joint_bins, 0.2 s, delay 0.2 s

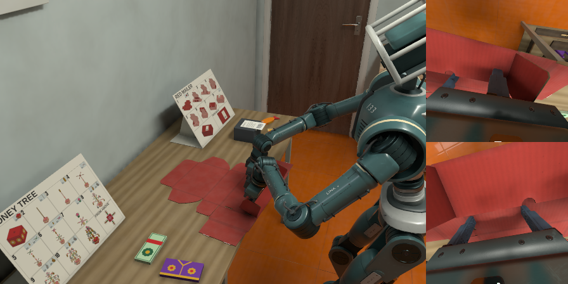R joints 57 14 -77 71 49 -79 62, 524 -52 796, 18 -2 -98, 10 100 0, 100. L joints 44 27 -65 94 36 -82 51, 487 106 811, 30 -2 -96, 10 99 1, 0. Torso joints 431. Base. Camera 129 1234 1763, 35 -79 -49, -92 -39 -3

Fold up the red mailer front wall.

128 127 128 125 128 127 128 233 125 143 124 166 113 122 145 0 128 128 128 128
